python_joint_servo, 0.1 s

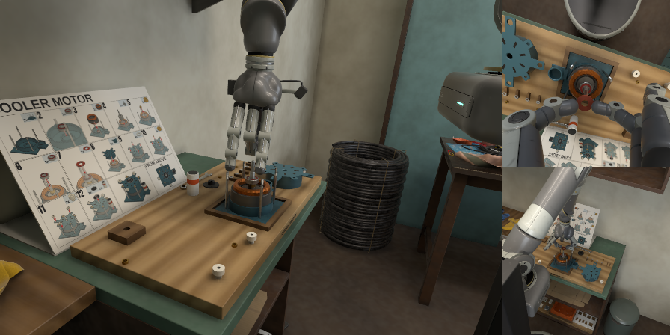R joints 36 38 37 121 -51 39 -78, 510 -36 167, 0 1 -100, -14 99 1, 20, tips 0 -25 158, 30 106 171, 0 19 160, -30 101 173. Torso joints 885. Camera 305 635 379, 28 -90 -34, -95 -32 6
arm.servo_j([0.634, 0.668, 0.637, 2.113, -0.888, 0.682, -1.370])
arm.gripper.move(0.020)
arm.move_thumb(0.000, -0.025, 0.158)
arm.move_index(0.030, 0.106, 0.171)
arm.move_middle(0.000, 0.019, 0.160)
arm.move_ring(-0.030, 0.101, 0.173)
torso.move(0.885)

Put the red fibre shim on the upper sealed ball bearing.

arm.servo_j([0.608, 0.695, 0.611, 2.108, -0.907, 0.657, -1.339])
arm.gripper.move(0.005)
arm.move_thumb(0.000, -0.022, 0.157)
arm.move_index(0.030, 0.112, 0.168)
arm.move_middle(0.000, 0.014, 0.158)
